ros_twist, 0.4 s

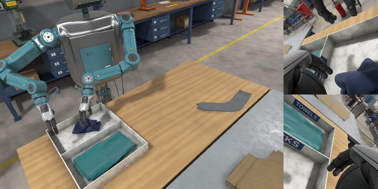R 449 -342 931, 0 0 -100, 100 0 0, 59, tips 15 10 125, 21 84 126, 4 84 125. L 406 -173 888, 0 0 -100, -86 51 0, 75, tips 15 -2 125, 21 -92 126, 4 -92 125. Base. Camera 1301 -170 1594, -77 29 -57, 41 91 -8

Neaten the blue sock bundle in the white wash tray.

right_twist: {linear: {x: 0.000, y: 0.000, z: 0.000}, angular: {x: 0.00, y: 0.00, z: 0.00}}
right_gripper: {position: 0.060}
right_thumb: {thumb_x: 0.000, thumb_y: 0.000, thumb_z: 0.000}
right_index: {index_x: 0.000, index_y: 0.000, index_z: 0.000}
right_middle: {middle_x: 0.000, middle_y: 0.000, middle_z: 0.000}
left_twist: {linear: {x: 0.009, y: 0.018, z: 0.002}, angular: {x: 0.00, y: 0.02, z: -0.71}}
left_gripper: {position: 0.059}
left_thumb: {thumb_x: 0.000, thumb_y: -0.029, thumb_z: 0.000}
left_index: {index_x: 0.000, index_y: 0.022, index_z: 0.001}
left_middle: {middle_x: 0.000, middle_y: 0.013, middle_z: 0.000}
cmd_vel: {linear: {x: 0.000, y: 0.000}, angular: {z: 0.000}}
